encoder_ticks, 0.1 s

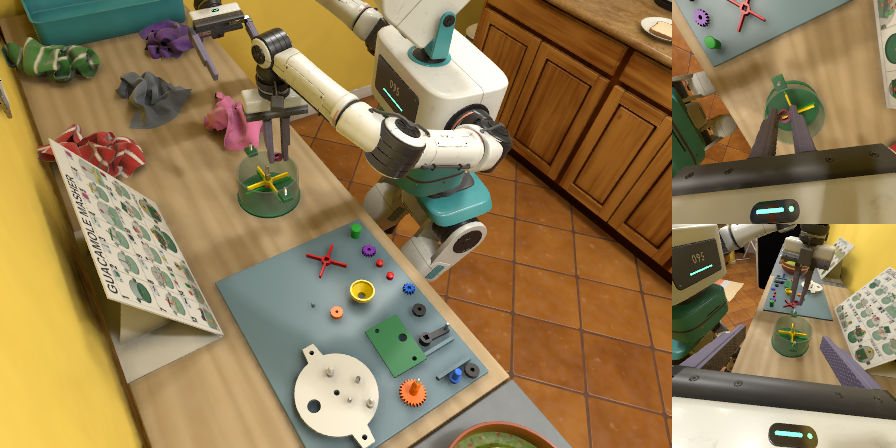R joints 124 57 -122 74 -8 89 -86, 464 -215 242, -16 89 -43, 98 17 0, 128. L joints 114 16 -89 80 -68 102 -28, 458 49 170, -1 0 -100, 100 -8 -1, 20. Torso joints 293. Base. Camera 696 851 893, -29 -59 -75, -92 39 6
3459,2695,664,2890,1961,3060,1066,128,3348,2233,1037,2961,1277,3206,1726,20,293,0,0,2048

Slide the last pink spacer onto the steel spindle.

3460,2694,665,2890,1961,3060,1067,128,3322,2162,1023,2900,1253,3173,1708,0,292,0,0,2048
